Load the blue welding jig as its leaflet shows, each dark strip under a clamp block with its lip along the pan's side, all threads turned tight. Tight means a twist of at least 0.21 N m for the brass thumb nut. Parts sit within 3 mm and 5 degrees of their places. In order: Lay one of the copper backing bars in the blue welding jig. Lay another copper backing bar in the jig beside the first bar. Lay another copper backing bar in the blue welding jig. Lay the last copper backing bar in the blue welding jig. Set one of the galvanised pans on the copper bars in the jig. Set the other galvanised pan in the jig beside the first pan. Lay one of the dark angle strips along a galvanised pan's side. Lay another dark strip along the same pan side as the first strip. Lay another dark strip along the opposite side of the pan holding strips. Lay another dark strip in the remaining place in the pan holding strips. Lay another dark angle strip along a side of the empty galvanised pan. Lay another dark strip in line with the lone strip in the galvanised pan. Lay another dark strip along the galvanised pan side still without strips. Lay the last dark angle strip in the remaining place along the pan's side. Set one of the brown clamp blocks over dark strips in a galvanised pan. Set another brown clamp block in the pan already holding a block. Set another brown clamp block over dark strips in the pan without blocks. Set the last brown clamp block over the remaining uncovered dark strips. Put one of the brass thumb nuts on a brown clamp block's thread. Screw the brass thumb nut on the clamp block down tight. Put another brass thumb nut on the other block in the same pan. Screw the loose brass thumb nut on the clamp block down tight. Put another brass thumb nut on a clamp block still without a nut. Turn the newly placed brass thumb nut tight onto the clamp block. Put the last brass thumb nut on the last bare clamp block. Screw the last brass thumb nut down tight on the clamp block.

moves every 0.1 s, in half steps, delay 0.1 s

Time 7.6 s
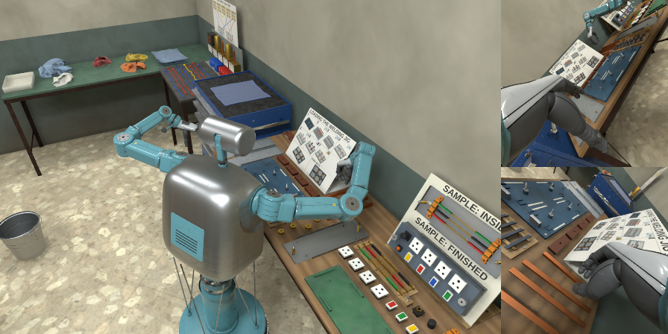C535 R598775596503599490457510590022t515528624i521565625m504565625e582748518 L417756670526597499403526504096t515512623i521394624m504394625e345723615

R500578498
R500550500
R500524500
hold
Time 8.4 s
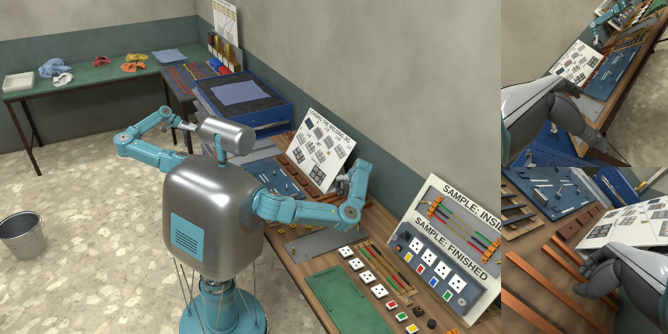C535 R598790595504600491458510590022t515528624i521565625m504565625e581753515 L417756670526597499403526504096t515512623i521394624m504394625e345723615

R512486465511504504500 L500500500
R518500450515506507500e501496435
R515514459511504506500
R507520481
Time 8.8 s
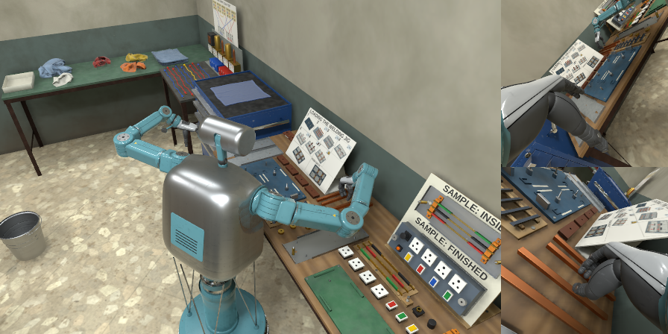C535 R601789587501600499461501592022t515528624i521565625m504565625e581752505 L417756670526597499403526504096t515512623i521394624m504394625e345723615

R500516498
R500506500500500500500
hold
hold
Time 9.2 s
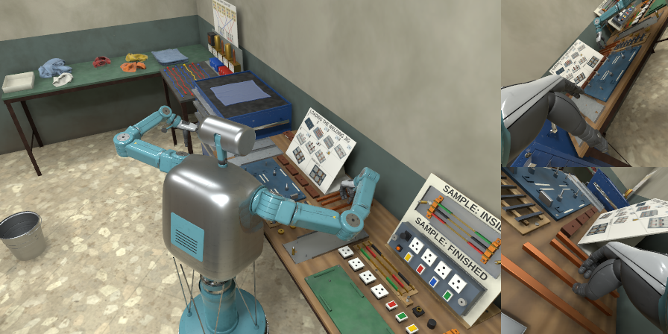C535 R601791587500600500460500592022t515528624i521565625m504565625e581753504 L417756670526597499403526504096t515512623i521394624m504394625e345723615

hold
R500516500
R500530500
R500534498
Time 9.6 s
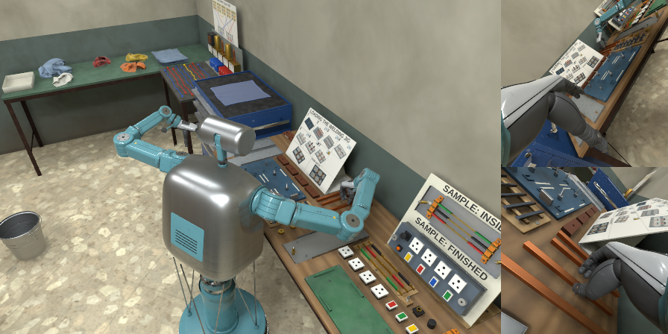C535 R601794587500600500460500592022t515528624i521565625m504565625e580754504 L417756670526597499403526504096t515512623i521394624m504394625e345723615

R500528500
R500518500
hold
hold
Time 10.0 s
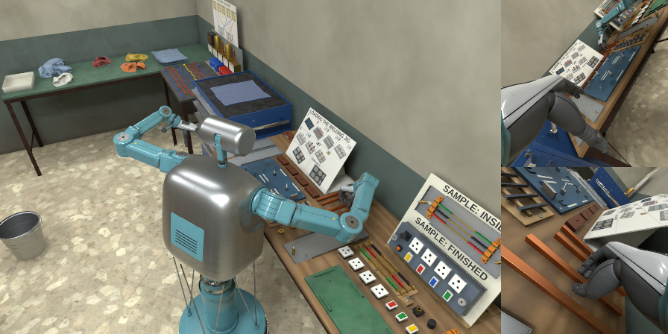C535 R601798587500600500460500592022t515528624i521565625m504565625e580756504 L417756670526597499403526504096t515512623i521394624m504394625e345723615

Rt500504500i500496500m500495500
hold
Ri500496500m500495500
Rt500503500i500496500m500495500
Rt500503500i500496500m500495500
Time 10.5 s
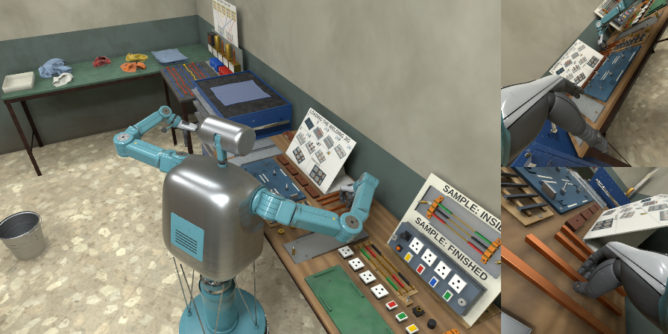C535 R601798587500600500460500592013t515532624i521561625m504559625e580756504 L417756670526597499403526504096t515512623i521394624m504394625e345723615

Rt500504500i500495500m500495500
R500502498500500500500t500499500i500495500m500499500
Ri500495500
Rt500508498i500496498m500496498
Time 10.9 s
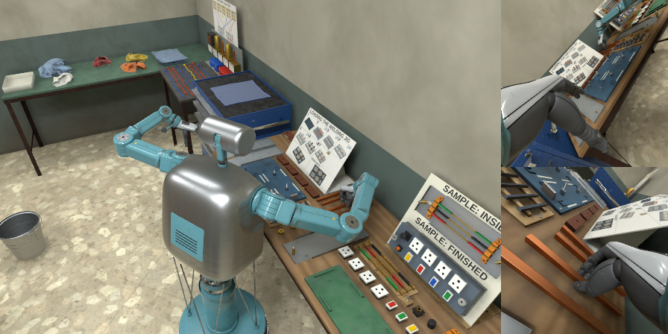C535 R601797587500600500460500592010t515531624i521556626m504557626e580756504 L417756670526597499403526504096t515512623i521394624m504394625e345723615

Rt502524492i499487494m500491496
Rt504536484i498479489m501487494
Rt505537481i498476487m501486493
R500500500t505537481i498475487
R500498500
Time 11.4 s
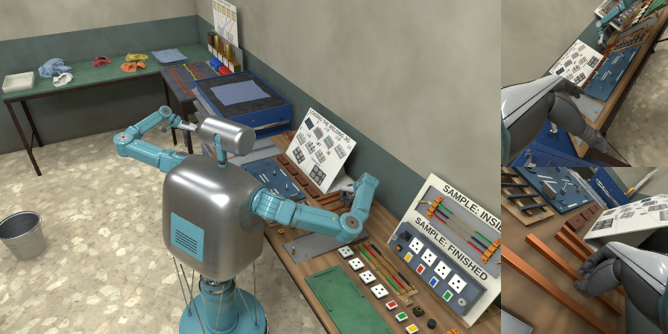C535 R601798587500600500460500592006t515535624i521555625m504556625e580756504 L417756670526597499403526504096t515512623i521394624m504394625e345723615

R500484502
R500460502m501485492
R486434513500510500500
R464416528500524498500
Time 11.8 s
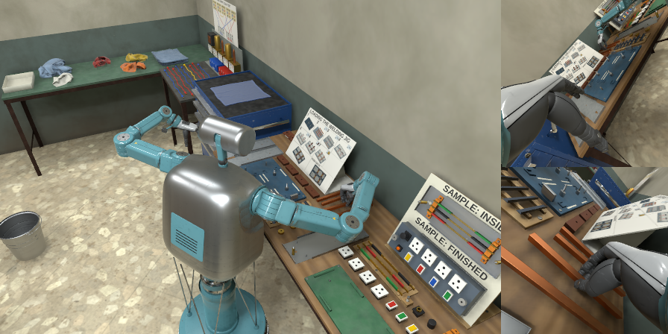C535 R601793587500600500461500592005t515535624i520556625m500555625e581753504 L417756671526597499403526504096t515512623i521394624m504394625e345723615

R437422549496542499500m504488494
R414446567494558499500
R398470578494566499500
R392478583494570501500
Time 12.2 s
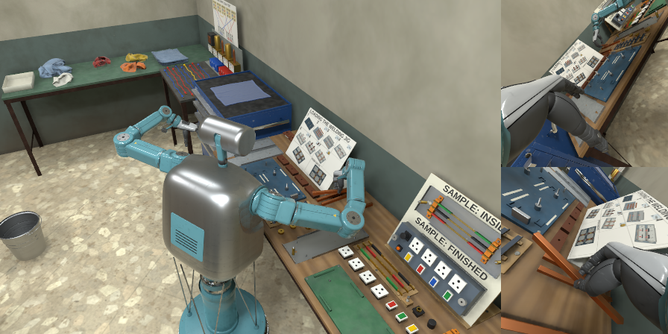C535 R586780598501600496493504600005t516535624i520556625m502555625e582751510 L417756670526597499403526504096t515512623i521394624m504394625e345723615

R394482583494572501500
R395488585494572503500
R394494583494572503500t503536481m503487493
R394502583494572503500
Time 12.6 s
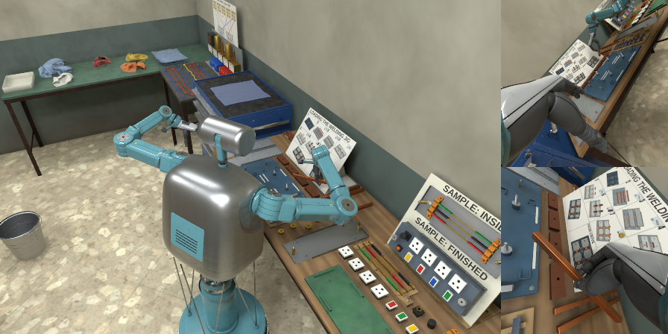C535 R564777615497600491543509590005t516535624i520556625m503555625e576753537 L417756670525597499403525504096t515512623i521394624m504394625e345723615

R396510583494572503500e427490640
R396516581495572505500e420466627
R410528568497562505500e428458600
R435544550498546502500e444470566
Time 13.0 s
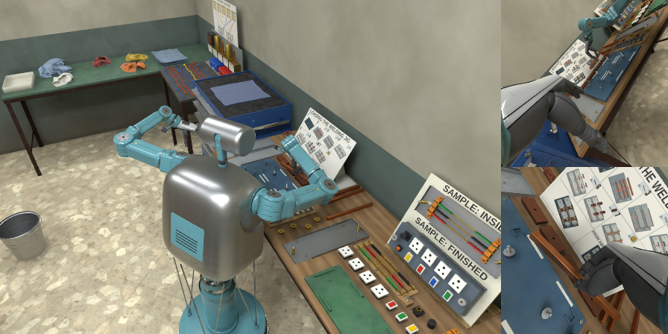C535 R541780632489599491581514557005t516535624i520556625m507555625e560748563 L417756671525597499403525504096t515512623i521394624m504394625e345723615

R462554529500528502500e467486534
R486548513e488498512
R496532503e498506500
R500514500e502506498
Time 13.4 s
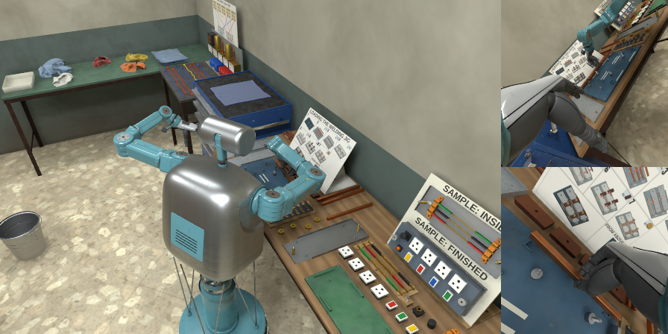C535 R534791637487599492590515542005t516535624i520556625m507555625e556747568 L417756670526597499403526504096t515512623i521394624m504394625e345723615

Re502500498
hold
hold
R500500498498496500500
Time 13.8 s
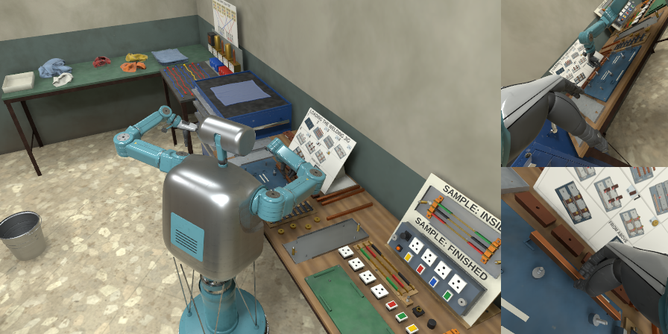C535 R534792637487599493589515542005t516535624i520556625m507555625e556747567 L417756670526597499403526504096t515512623i521394624m504394625e345723615

R501500496498492500500
R501504496
R502506498
R500508500
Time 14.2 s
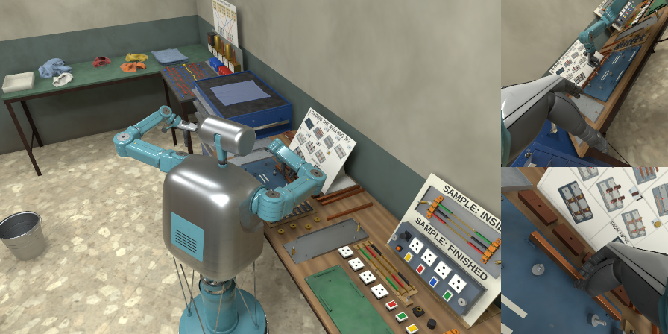C535 R535793637487599491588516545005t516535624i520556625m507555625e556748567 L417756670526597499403526504096t515512623i521394624m504394625e345723615

R502506502
R503504504503500493500
R501504506506498485500
R494502501508498478500t503537481i499476488m498486492
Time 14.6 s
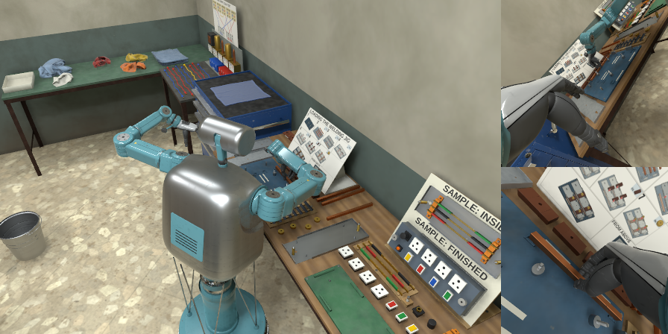C535 R535794637490599492588513545005t516535624i520555625m507555625e556748567 L417756670526597499403526504096t515512623i521394624m504394625e345723615

R491498497512500474500
R494498499509500482500
hold
hold
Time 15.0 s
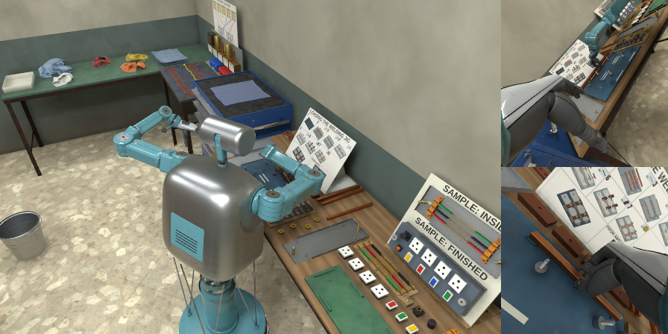C535 R534794637504600499589497546005t516535624i521556625m507555625e555748568 L417756670526597499403526504096t515512623i521394624m504394625e345723615

R498500500t502529488i499482492m498488494
Rt501510497i500494498m499496498
Rt500499500i499500500m501500500
Rt500499500i498501500m502501500
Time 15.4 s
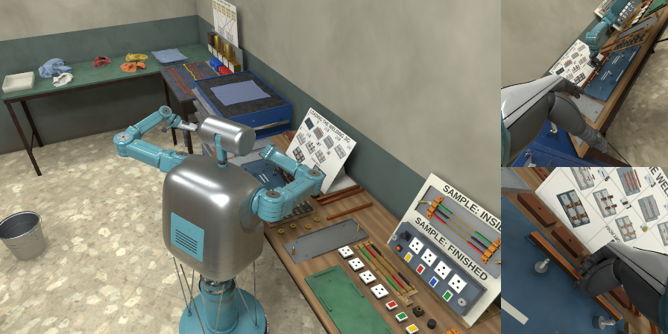C535 R534794637504600499589497546007t516534624i523556626m505555625e555748568 L417756670526597499403526504096t515512623i521394624m504394625e345723615

Rt500499500i499502500m501502500
R500502500t500498499i499502499m500502499
Rt500495499i499505499m500506499
Rt500493500i500508500m500508500
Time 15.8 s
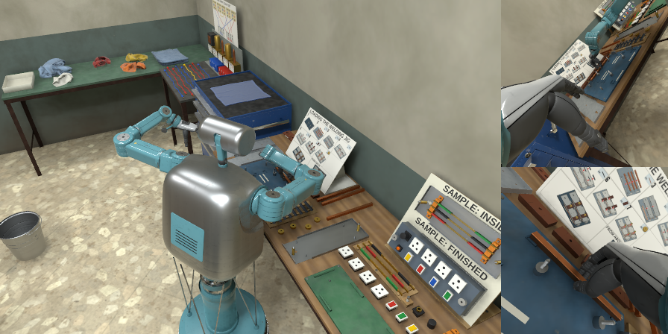C535 R534794637504600499589497546012t515532624i521559625m507558625e555749568 L417756670526597499403526504096t515512623i521394624m504394625e345723615

Ri500506500
Rm498503500
R500498500m497500500
R504480497m498500500
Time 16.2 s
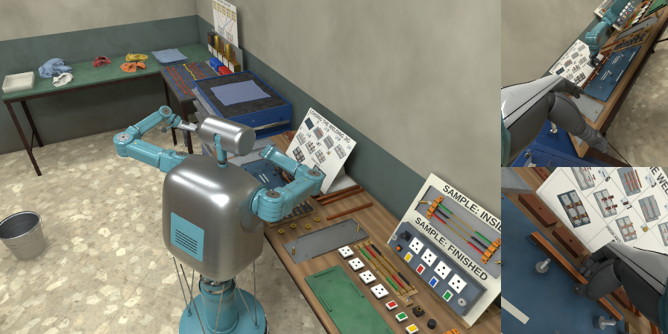C535 R534794637504600499589497546024t515527624i521566625m506565625e555748568 L417756670526597499403526504096t515512623i521394624m504394625e345723615

R510462490500494500500t500500501m499500500
R539458467500476500500t500502500e557472454
R567466440500458500500t500503500e592474409
R586474420500448502500e604480373
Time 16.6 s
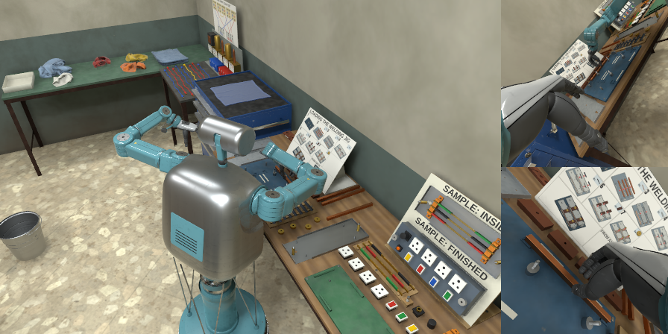C535 R540787633504600499583497556024t515527625i521566625m504565625e566744558 L417756671526597499403526504096t515512623i521394624m504394625e345723615

R591482415498444502500e594484352
R593486415498442502500e574484341
R593488415498442502500e554484339
R593492415498442502500e534484340
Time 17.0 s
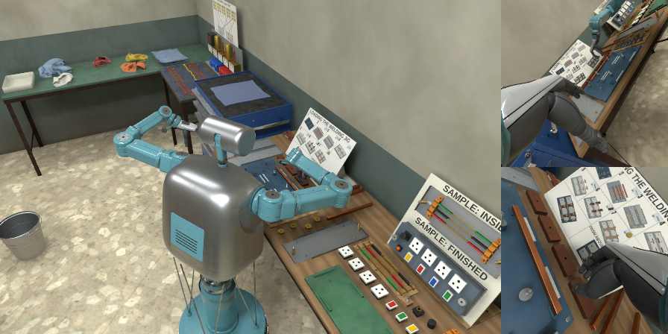C535 R559784616503600500554498584022t515528624i521566625m504565625e582740526 L417756671526597499403526504096t515512623i521394624m504394625e345723615

R593496415500442502500e514484356
R595500415500442502500e500484370
R595506415498442502500
R593512417498442502500
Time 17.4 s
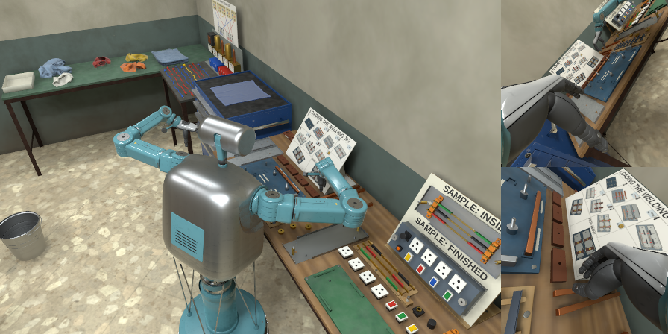C535 R578783598502600501514499599022t515528624i521566625m504565625e583737499 L417756670526597499403526504096t515512623i521394624m504394625e345723615

R592518419498442502500
R590520420498444500500
R581518427500450500500
R552522450500464500500
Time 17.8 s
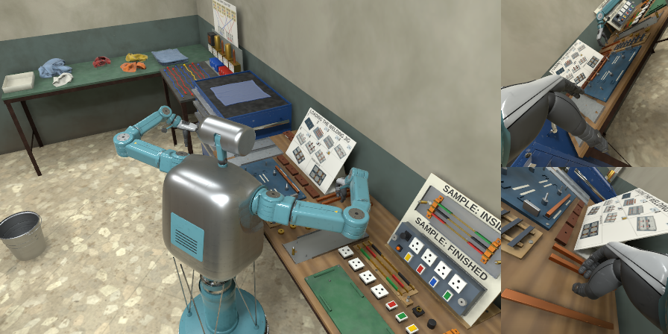C535 R598787581500600500475500597022t515528624i521566625m504565625e581738491 L417756670526597499403526504096t515512623i521394624m504394625e345723615

R526528475498480500500
R509520490498490498500
hold
R500500500500500500500
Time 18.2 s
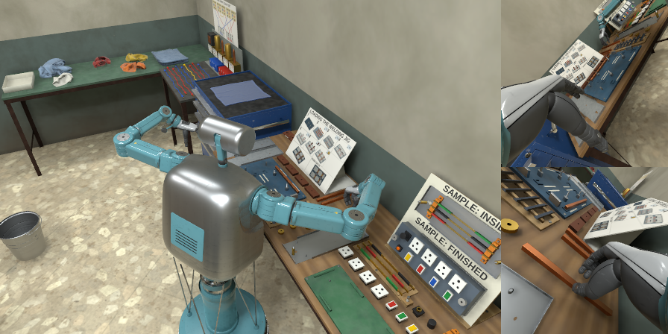C535 R603791575500600500461500592022t515528624i521566625m504565625e582739492 L417756671526597499403526504096t515512623i521394624m504394625e345723615

hold
hold
R498514500
R498528498
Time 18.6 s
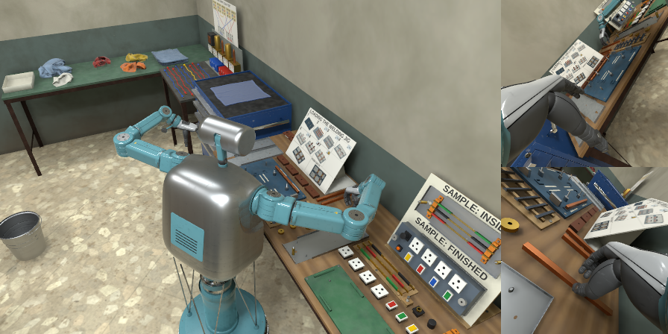C535 R603791575500600500462500592022t515528624i521566625m504565625e582740492 L417756670526597499403526504096t515512623i521394624m504394625e345723615

R498534498
R500528500
R500516500
R500506500
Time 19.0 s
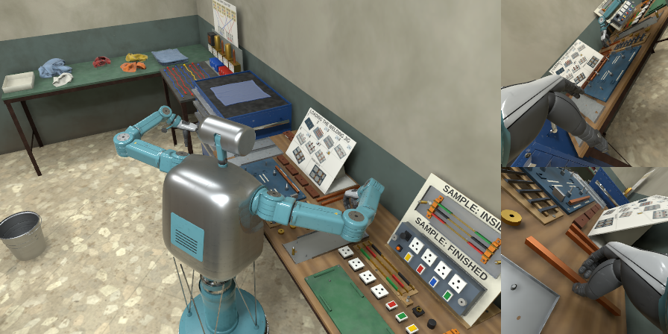C535 R603797575500600500462500592022t515528624i521566625m504565625e581742492 L417756670526597499403526504096t515512623i521394624m504394625e345723615

hold
hold
Rt500505500i500496500m500495500
hold
Rm500495500
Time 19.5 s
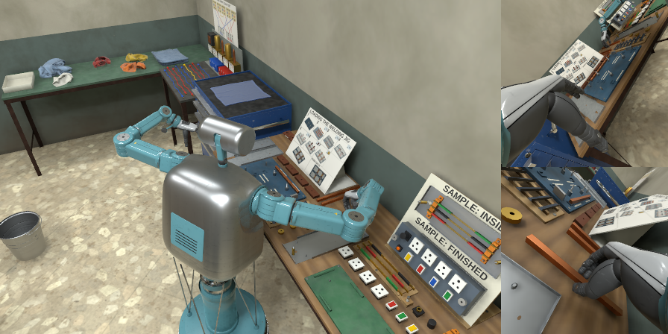C535 R603797575500600500462500592016t515531625i521563625m504562625e581741492 L417756670526597499403526504096t515512623i521394624m504394625e345723615

Rt500505500i500496500m500495500
Rt500505500m500495500
Rt500505500i500496500m500495500
Rt500501499i500496500m500500499
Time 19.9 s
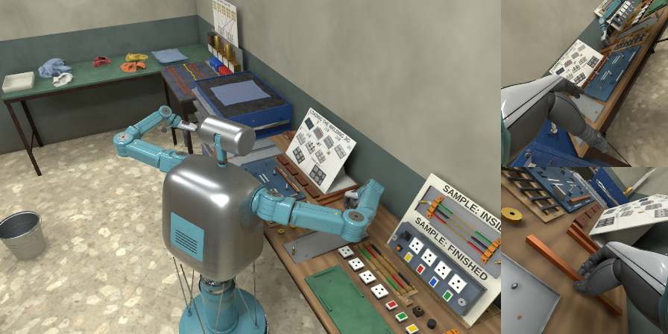C535 R603797575500600500462500592010t515533625i521559625m504558626e581741492 L417756670526597499403526504096t515512623i521394624m504394625e345723615

Ri500496500m500500499
Rt500504499i501500500m500498499
Rt501518495i500492497m500493498
Rt503532487i499483492m500489495
Rt505540479i498476488m501485493
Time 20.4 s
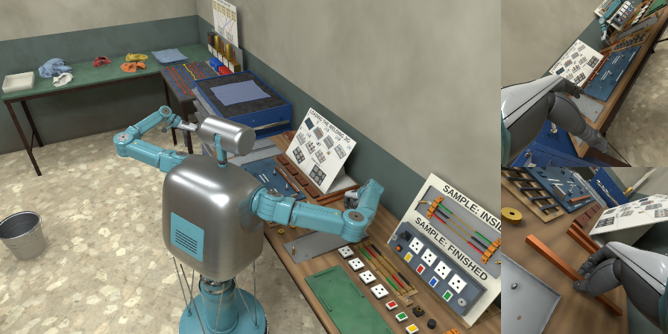C535 R603798575500600500462500592007t515535625i521557625m504557625e581741492 L417756670526597499403526504096t515512623i521394624m504394625e345723615

R500500502
R500498502
R500482502t505538480
R498458502
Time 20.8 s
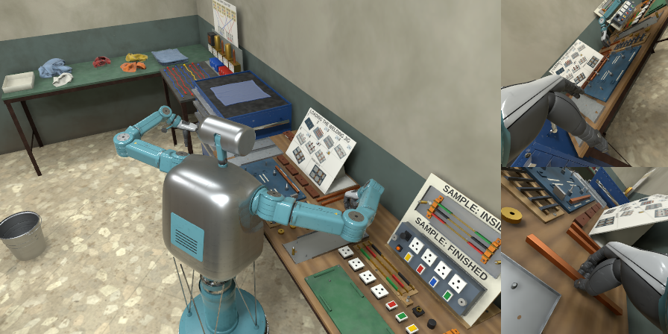C535 R603797575500600500462500592005t516536624i522556625m505557626e581741492 L417756670526597499403526504096t515512623i521394624m504394625e345723615

R484434511500508498500
R458418527498522498500e500468490
R429426547496538499500e501470496
R403450563496550499500e504482513
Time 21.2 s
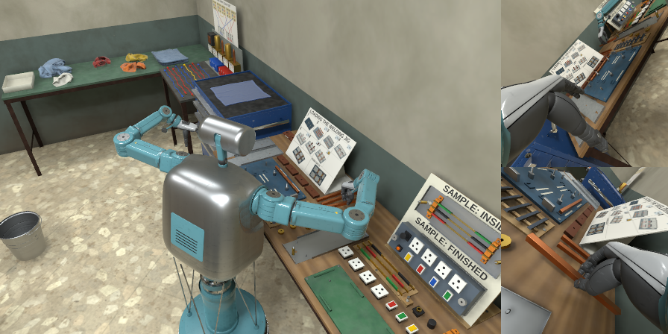C535 R595782581501600498476502597006t516536624i522556625m505557626e582736491 L417756670526597499403526504096t515512623i521394624m504394625e345723615

R389472574496556501500e510492537
R385478576496558501500e513494567
R385482576494560501500e514496595
R385484576496562501500e507494625
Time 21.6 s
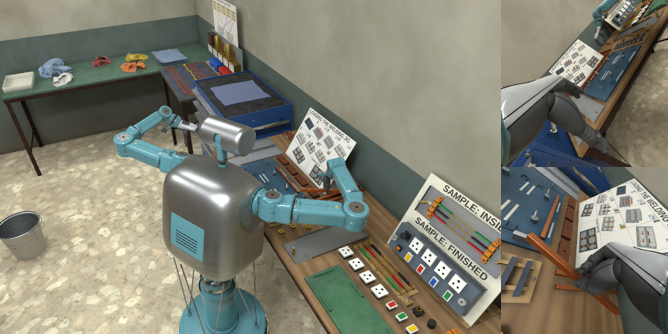C535 R571778596500600494517506598005t516536624i522556625m505557626e584735504 L417756670526597499403526504096t515512623i521394624m504394625e345723615

R385490576496562503500e495496647
R388494578496560503500e477496660
R387500576494560503500e457496666
R387506576495560505500e435498665
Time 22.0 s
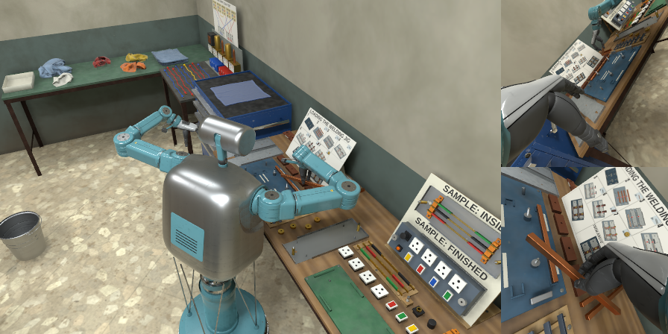C535 R547777612495599491557510582005t516536624i522556625m505557626e579734537 L417756670525597499403525504096t515512623i521394624m504394625e345723615

R385512574497560505500e415502657
R385514574497560505500e400484641
R399524564496552503500e401468612
R423542550498538502500m500484491e420488577
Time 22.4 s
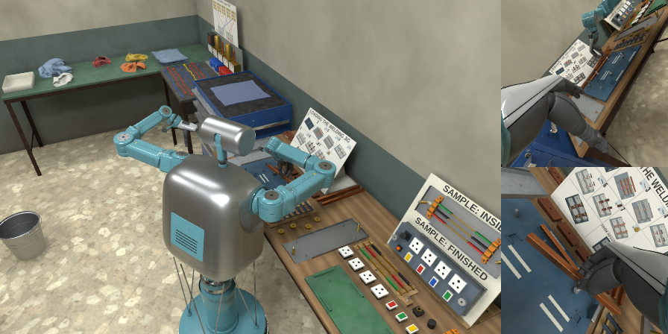C535 R524781627489599491585514551005t516536624i522557625m505557626e560731566 L417756671525597499403525504096t515512623i521394624m504394625e345723615

R454552530500524502500e449516543
R480550514e477526518
R494534503e494518503
hold
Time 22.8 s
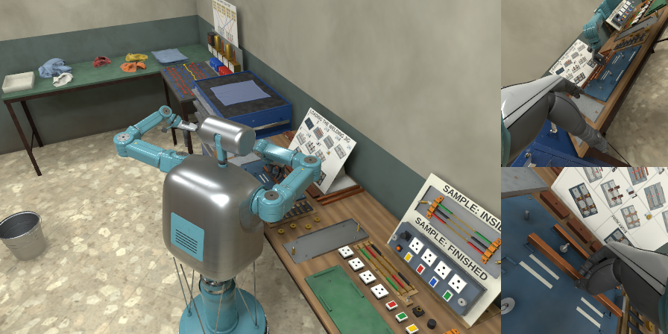C535 R518791631487599492590515542005t516536624i522557625m504557626e553735572 L417756671525597499403526504096t515512623i521394624m504394625e345723615

hold
hold
hold
R502500498500502502500
R501502496500504502500
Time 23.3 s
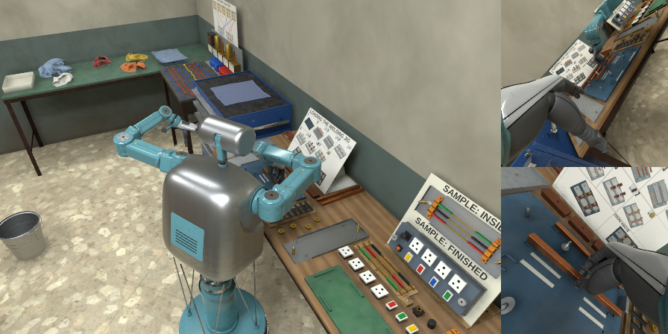C535 R518792630486599492590515542005t516536624i522557625m504557626e553735571 L417756671526597499403526504096t515512623i521394624m504394625e345723615

R501504496
R500506498
R502508500
R502506502
